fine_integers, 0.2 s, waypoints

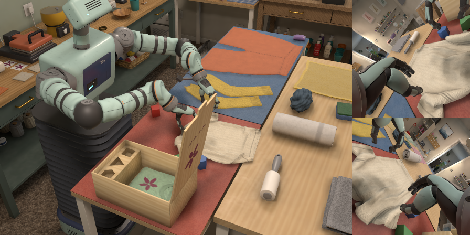R 549 -26 114, 14 0 -99, 89 45 12, 38, tips 13 14 104, 18 65 105, 3 65 105. L 556 152 106, 11 -3 -99, -93 34 -11, 38, tips 13 -14 105, 18 -64 106, 4 -64 105. Base. Camera 1076 -1083 1004, -39 71 -58, 89 46 -3
54872,-2642,11409,15892,25711,1052,3822,1267,1392,10406,1786,6450,10489,346,6500,10501,55582,15160,10603,-17584,25135,-1343,3760,1252,-1400,10464,1758,-6421,10562,388,-6418,10509,0,0,0

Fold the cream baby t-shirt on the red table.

52825,-2698,10245,15998,25731,993,3853,1285,1405,10397,1783,6528,10516,342,6562,10502,53602,14599,9623,-17961,24813,-1438,3771,1316,-1387,10473,1754,-6440,10564,388,-6423,10549,-7,25,12
